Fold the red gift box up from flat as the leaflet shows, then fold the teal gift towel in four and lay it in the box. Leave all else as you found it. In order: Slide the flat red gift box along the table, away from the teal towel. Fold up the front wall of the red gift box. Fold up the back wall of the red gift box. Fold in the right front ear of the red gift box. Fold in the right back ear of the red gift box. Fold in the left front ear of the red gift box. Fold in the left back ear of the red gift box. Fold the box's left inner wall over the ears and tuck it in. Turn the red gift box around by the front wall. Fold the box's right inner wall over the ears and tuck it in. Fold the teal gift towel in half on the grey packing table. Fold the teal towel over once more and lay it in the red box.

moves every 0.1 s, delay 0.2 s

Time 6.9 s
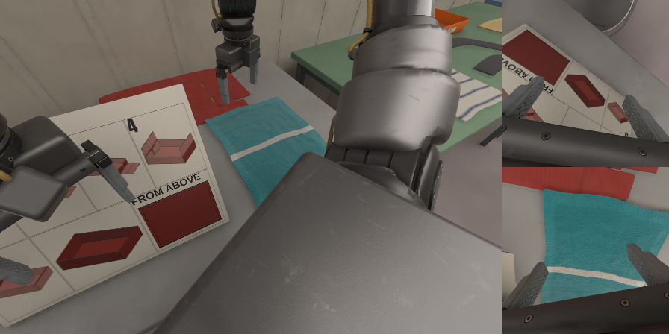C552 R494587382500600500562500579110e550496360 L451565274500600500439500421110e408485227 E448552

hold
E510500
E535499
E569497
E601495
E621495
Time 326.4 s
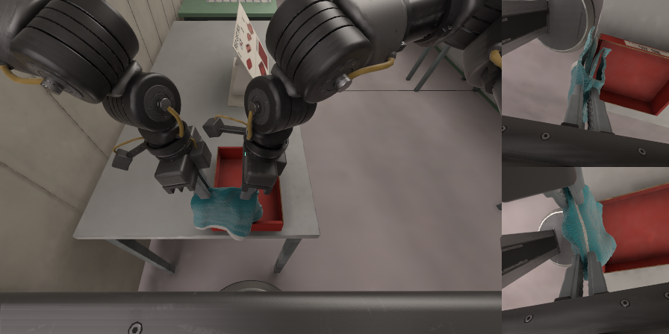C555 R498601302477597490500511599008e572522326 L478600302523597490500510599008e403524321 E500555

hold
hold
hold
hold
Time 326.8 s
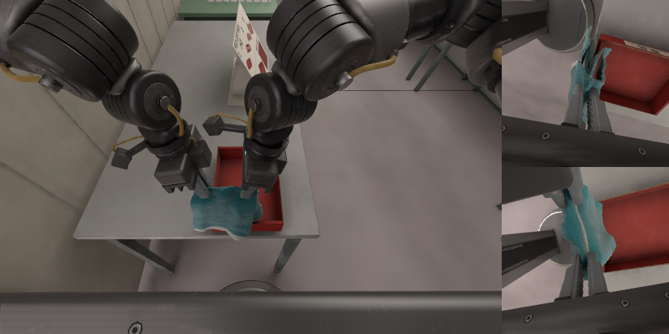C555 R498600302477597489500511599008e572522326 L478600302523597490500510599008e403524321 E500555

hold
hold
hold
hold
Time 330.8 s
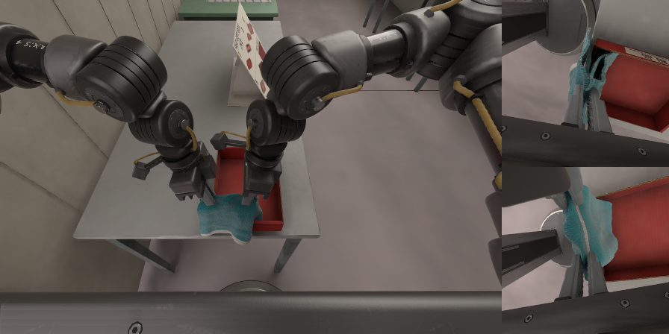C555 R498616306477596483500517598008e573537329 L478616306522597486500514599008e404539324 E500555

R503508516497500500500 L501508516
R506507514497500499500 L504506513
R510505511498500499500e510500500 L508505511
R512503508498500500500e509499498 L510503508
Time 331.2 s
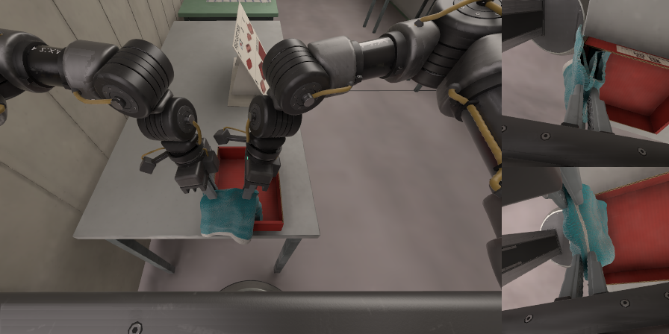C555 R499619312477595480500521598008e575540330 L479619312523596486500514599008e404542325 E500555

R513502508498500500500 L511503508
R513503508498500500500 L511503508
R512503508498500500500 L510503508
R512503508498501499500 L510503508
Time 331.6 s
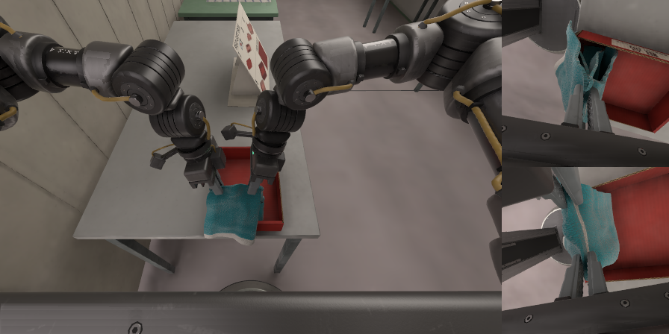C555 R503620315477595477500523597008e579540329 L483620315522597487500514599008e408543327 E500555

R512503508498500499500 L510503508
R512503508497500499500 L510503507
R512503508 L510503507e510498503
R509502506
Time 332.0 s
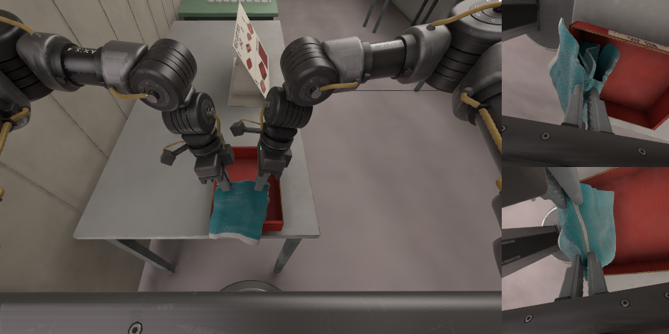C555 R507621318477594475500525597008e582540329 L487621318522596486500514599008e411543327 E500555

L503500503
hold
hold
hold
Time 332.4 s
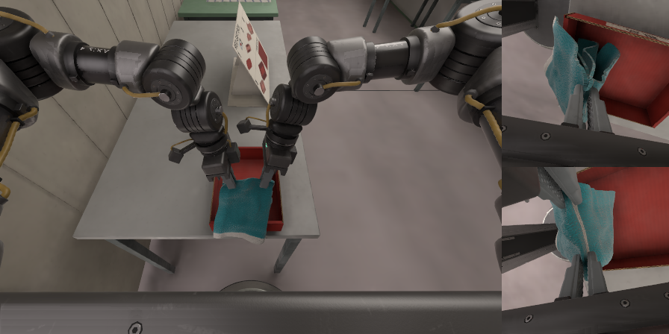C555 R509622320477594473500527596008e584541328 L489622320522597487500514599008e414543328 E500555

hold
hold
hold
hold
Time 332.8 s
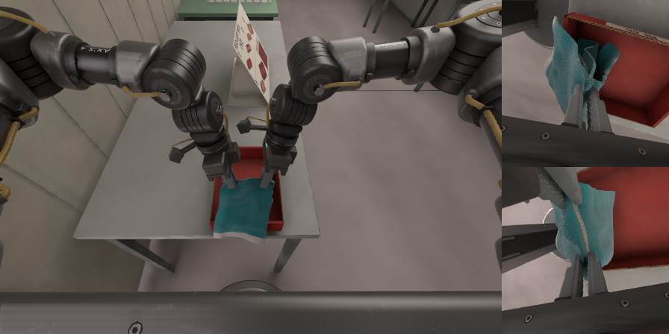C555 R509622320477594473500527596008e584541328 L489622320523597487500514599008e414543328 E500555

hold
hold
R502502507499500500500 L500502507498500500500
R504505514498500500500 L501505514
R505507520 L502507519497500500500
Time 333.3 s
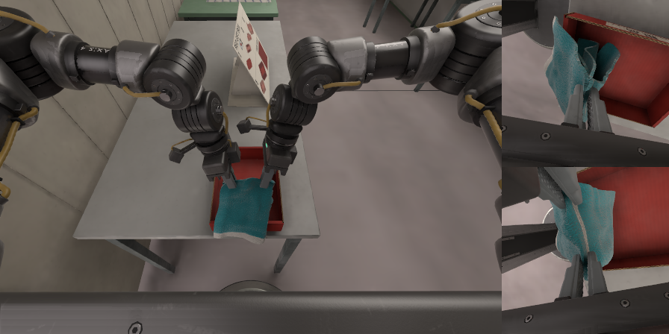C555 R509622320477594473500527596008e584541329 L489622320523596487500514599008e414543328 E500555

R505507521498500500500 L503507520497500501500
R505507521498500499500 L503506520497500501500
R505507520498500499500 L503506520497500500500
R504508520 L502508520497500500500
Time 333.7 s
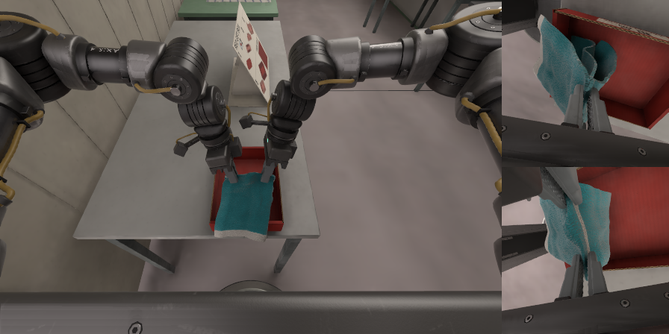C555 R511625327477593471500530595008e583543329 L491625327522596483500518598008e417545329 E500555

R502509520499500500500 L500510520
R502510520498500500500 L500511520498500500500
R502511520 L500511520497500500500
R502511520498500499500 L500510520
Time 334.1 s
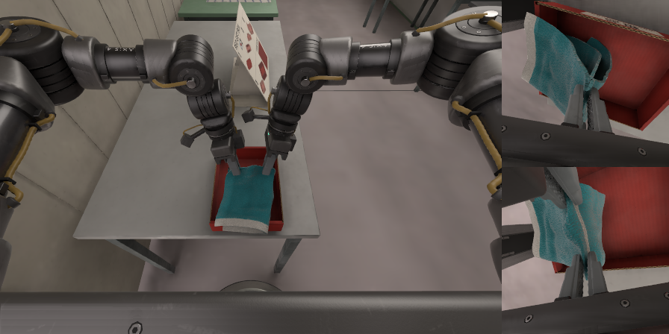C555 R512628334477592469500532595008e580545329 L492628335523595480501521598008e420547330 E500555

R502511520 L499510520497500501500
R501510521 L499511520
R500511522499500500500 L498511521497500501500
R499511523 L497512522497500500500
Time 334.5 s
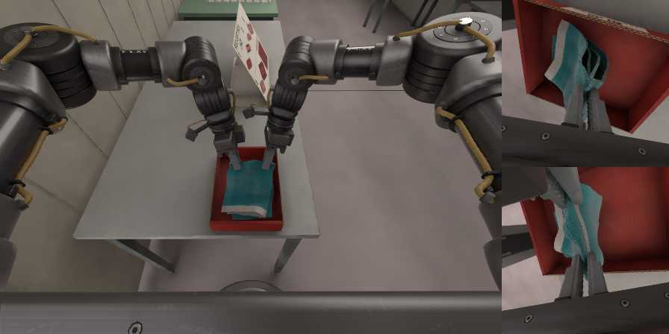C555 R512632342477591467500534594008e575547330 L492632342523594476501524597008e425549330 E500555

R499511523 L497511523497500500500
R499511522500500499500 L497512522498500500500
R499511522499500499500 L498511522498500501500
R500510521 L498509521498499501500
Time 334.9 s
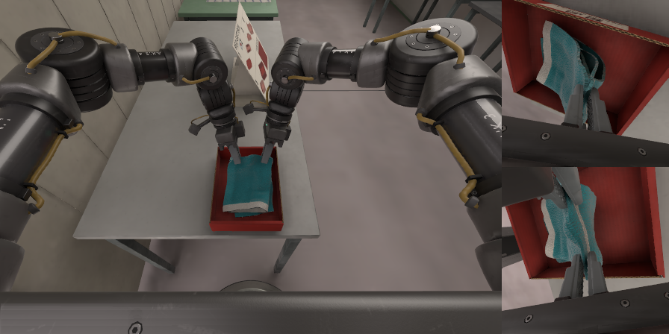C555 R511636349477591466500535594008e569549331 L491636349523594473501527596008e429551331 E500555

R500508521 L498507521498499501500
R500507520 L498507520498500500500
R500506520 L498507519498500500500
R500506520e470509496 L498506519498500501500
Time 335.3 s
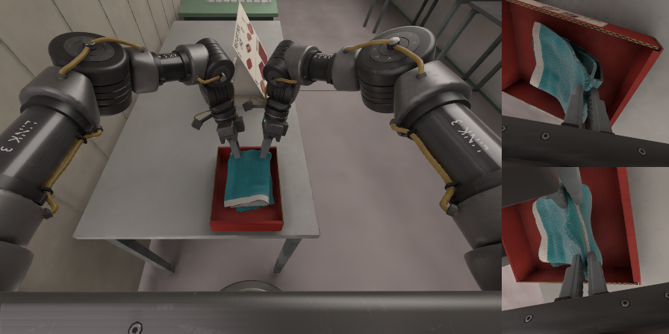C555 R511639357477591464500537593008e558552330 L491639357523593471500530595008e439553331 E500555

R500506520e471512494 L498505519498500501500
R501504514e480510495 L499503513
hold
hold
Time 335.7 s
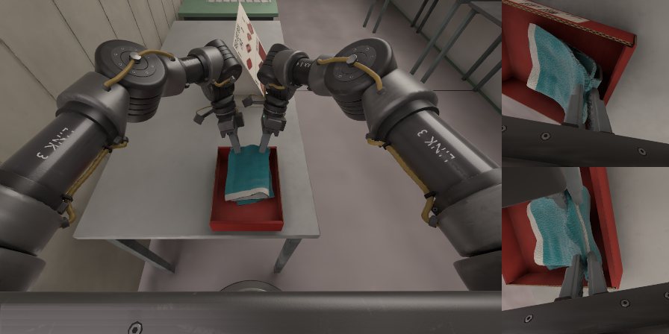C555 R510642365477591464500536593008e545556328 L490642365523592468500533594008e456557329 E500555

hold
L499499500
hold
hold
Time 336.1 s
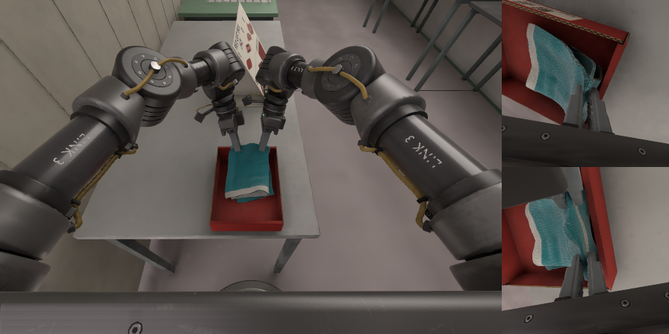C555 R510642366477591465500536593008e544557328 L490642366522592468500533594008e457557329 E500555

R500488493502501500500 L498488492501500500500e474485505
R498476485504501499500 L496476485503500500500e451473508
R497465481505500500500 L494465481504500500500e441466508
R496463478506499499500 L494463478504500500500e448470503
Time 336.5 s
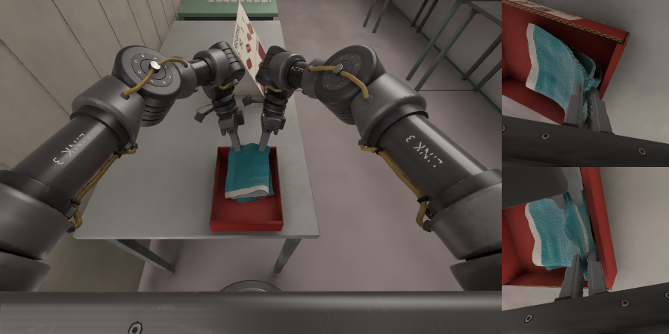C555 R510642365477591465500536593008e545556328 L490642365522592468500533594008e454556329 E500555

R496462475506500500500 L494463474504500500500
R496462471507500500500 L494462470505500500500
R495463468506500500500 L493463467505500500500
R494462466506500500500 L492462466505500500500e462469491
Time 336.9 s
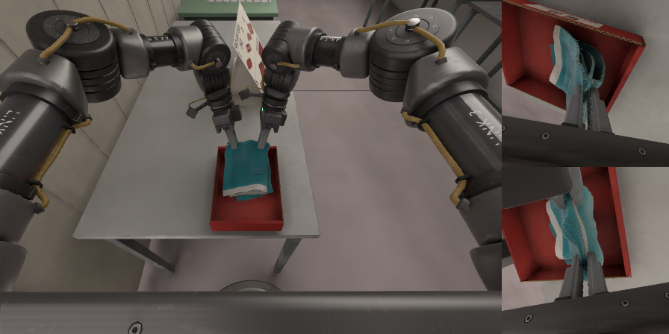C555 R508627356477594473501528596008e567543330 L488627356522594474500526596008e429543330 E500555

R493464464506500500500e522476495 L490464464505500500500e467469489
R492465462506500500500 L490465462505500500500e469471488
R491467460505500500500 L490466460505500500500e469476487
R491469460505500500500 L489467460505500500500e473478487
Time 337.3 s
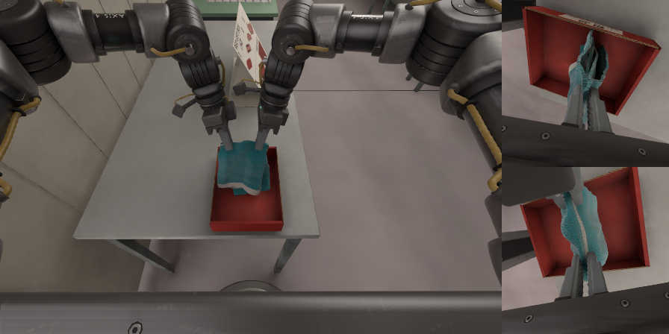C555 R506614343477595481500520598008e577534329 L486614343523596481500519598008e415533327 E500555

R491475461504500500500 L489473460504501500500
R492482462503500500500 L490481462503501501500
R493487463502500500500 L490486463502500501500
R493489464502500500500 L491488465502500501500
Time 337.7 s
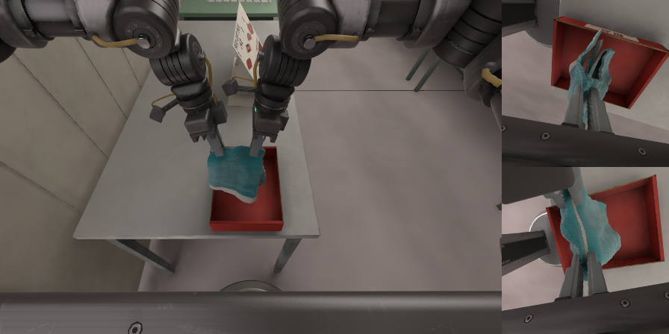C555 R502604330477596487500514599008e578529327 L482603330523596487500514599008e408527323 E500555

R495493469502500499500 L493491469502500500500
R497497474 L495496474
R499500478 L497499477
R500501479 L498500479
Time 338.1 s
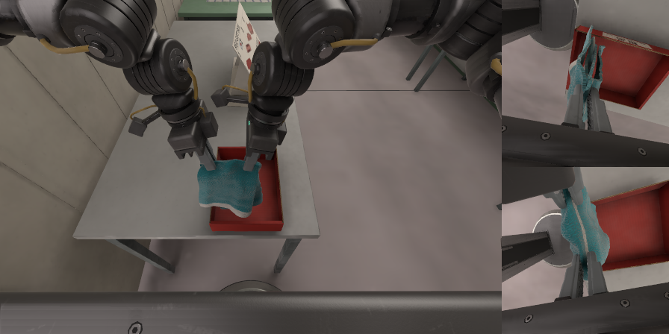C555 R499600317477597490501511599008e576526327 L480599317523597489501511599008e403524321 E500555

R501501478 L498500479
R500501478 L498500478
R500500478 L497500478e501494498
R499500479 L497500479
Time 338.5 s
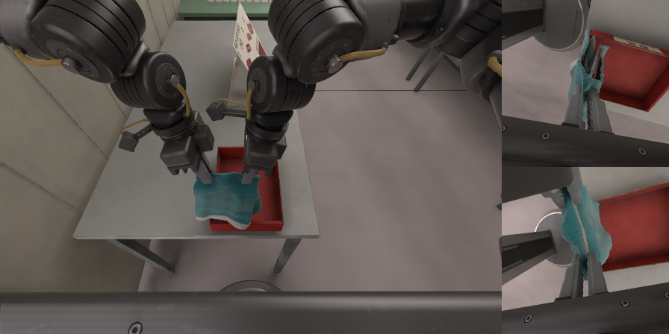C555 R499600309477597490501511599008e574526327 L479599309523597490500511599008e402523320 E500555

R500500486 L498500486
hold
hold
hold
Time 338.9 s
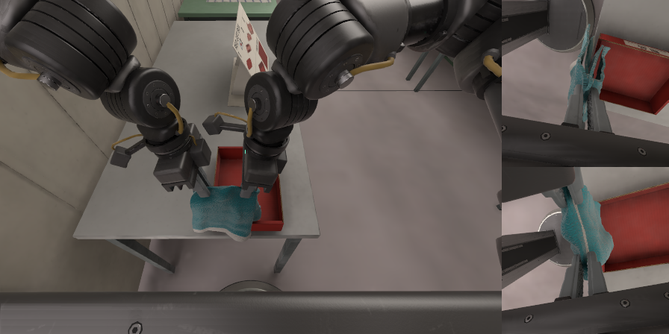C555 R498600302477597490501510599008e572526327 L478599302523597490500510599008e403522320 E500555

R501500500500500500500
hold
hold
hold
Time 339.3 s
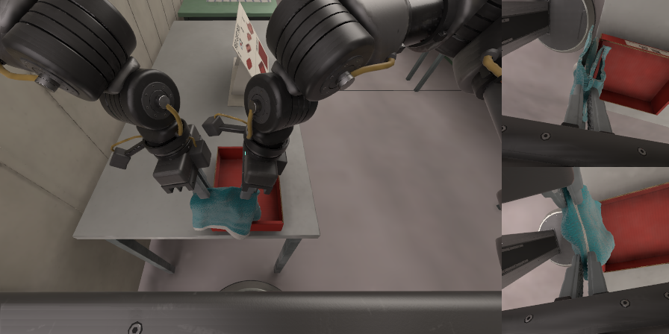C555 R498600301477597490500511599008e572526327 L478599301523597489501511599008e403522320 E500555

hold
hold
hold
hold
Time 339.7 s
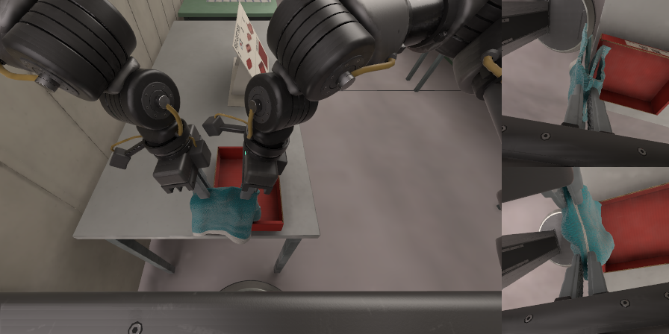C555 R498600301477597489500511599008e572526327 L478599301523597489501511599008e403522320 E500555

hold
hold
hold
hold
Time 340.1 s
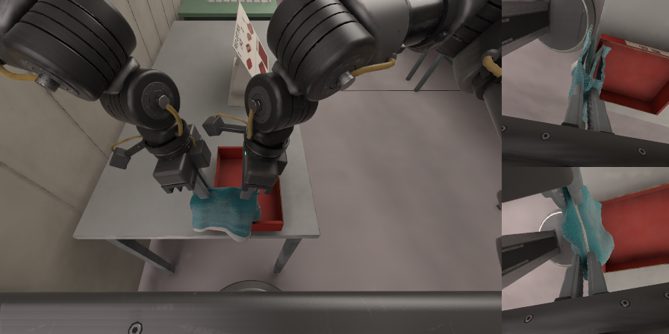C555 R498600301477597489500511599008e572526327 L478599301523597489501511599008e403522320 E500555

hold
R502502497498500500500 L499503497498500500500
R502505494497500500500 L499506494497500500500
R501510494e500506502 L499510494497500501500
